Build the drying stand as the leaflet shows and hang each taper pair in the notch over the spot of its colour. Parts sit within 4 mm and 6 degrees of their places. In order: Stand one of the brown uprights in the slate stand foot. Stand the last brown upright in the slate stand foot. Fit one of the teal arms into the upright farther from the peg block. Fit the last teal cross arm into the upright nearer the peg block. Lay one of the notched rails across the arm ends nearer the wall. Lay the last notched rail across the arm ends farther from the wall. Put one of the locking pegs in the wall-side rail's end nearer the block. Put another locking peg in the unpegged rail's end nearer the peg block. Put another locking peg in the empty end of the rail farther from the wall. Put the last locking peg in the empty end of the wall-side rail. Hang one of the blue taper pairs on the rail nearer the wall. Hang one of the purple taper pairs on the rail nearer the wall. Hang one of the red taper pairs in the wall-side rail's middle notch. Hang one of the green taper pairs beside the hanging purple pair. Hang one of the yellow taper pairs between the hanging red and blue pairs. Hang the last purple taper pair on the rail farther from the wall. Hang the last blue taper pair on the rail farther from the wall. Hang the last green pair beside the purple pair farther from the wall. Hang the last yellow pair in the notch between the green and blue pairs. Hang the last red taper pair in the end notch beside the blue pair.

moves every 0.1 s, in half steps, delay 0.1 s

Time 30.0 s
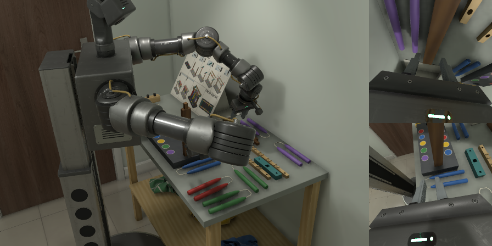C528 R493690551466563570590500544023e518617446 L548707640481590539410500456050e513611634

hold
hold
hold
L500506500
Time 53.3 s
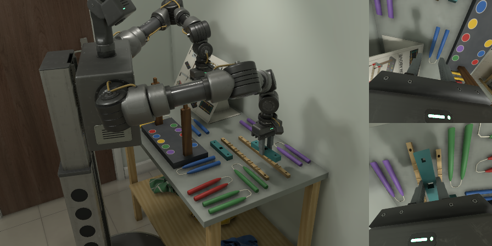C528 R563697559501600500416501446028e532604511 L510678647500600500410500456042e479592696

R420390520499460502500
R415396523499454502500
R412402526498450501500
R412406528501450502500e462420507
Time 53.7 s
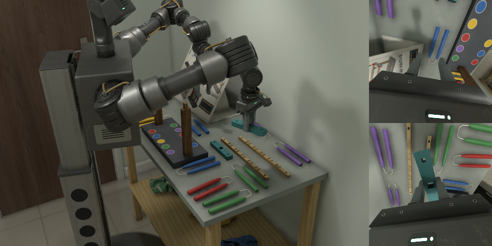C528 R546673563500600500436500423028e527584508 L510677647500600500410500456042e479592696

R411406531501446502500
R412412533499444502500
R412416535499444502500
R409422538499442502500
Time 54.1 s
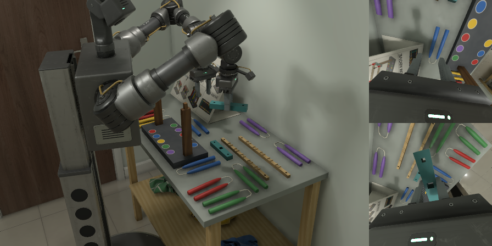C528 R527653570500600500471500404028e519568510 L509677647500600501410500456042e479592696

R406430541500442500500
R400446542500442500500
R394466542501444502500
R393494540501450502500e466480546
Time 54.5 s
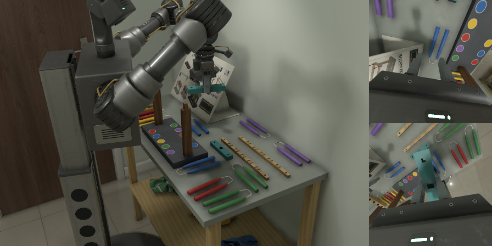C528 R506640579501600499514499401028e509556516 L509677647500600501410500456042e479592696

R402516536501458502500e475492549
R426532524501468502500
R452538514501478502500
R478536504
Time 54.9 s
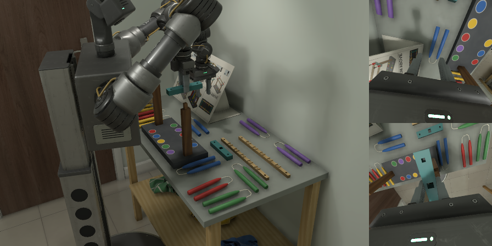C528 R488644586501600500542499409028e503554526 L509677647500600500410500456042e479592696

R494528500
R500518500500500500500
R500512500
R500506500
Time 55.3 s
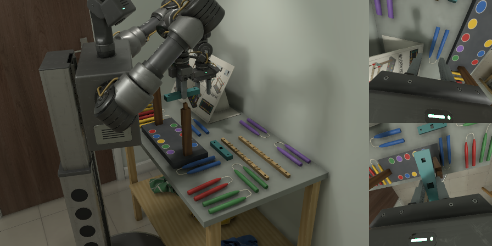C528 R486649586500600499544500410028e505557530 L510677647500600501410500456042e479592696

hold
hold
hold
hold
hold
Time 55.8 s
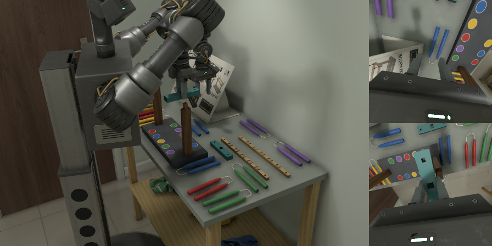C528 R486650586500600499544499410028e505558530 L510677647500600501410500456042e479592696

R501500496
R505502490
R509504481
R512504476501498502500
R512506476
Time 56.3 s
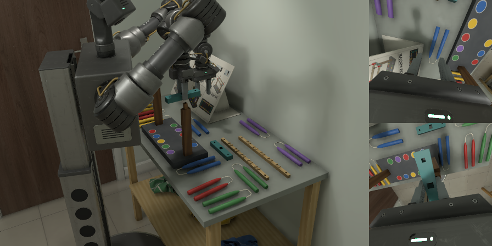C528 R487651584500600499544499410028e507558528 L509677647500600500410500456042e479592696

R509510481
R505514488
R501518498
R500520500
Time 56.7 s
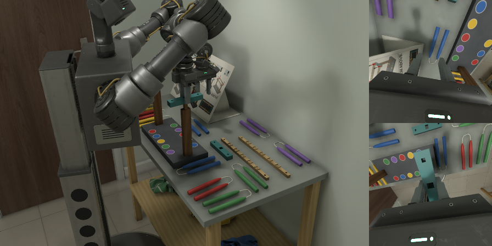C528 R489653580499600500545500410028e509560524 L510677647500600501410500456042e479592696

R500520500
R500520500
R500516500
R500510500
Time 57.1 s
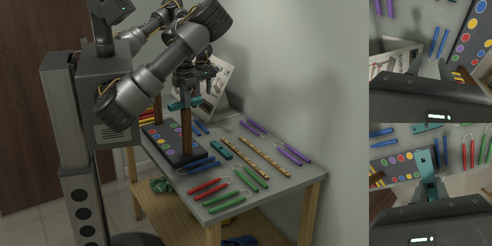C528 R489657580499600500545500410028e511563526 L510677647500600500410500456042e479592696

R500506500
hold
hold
hold
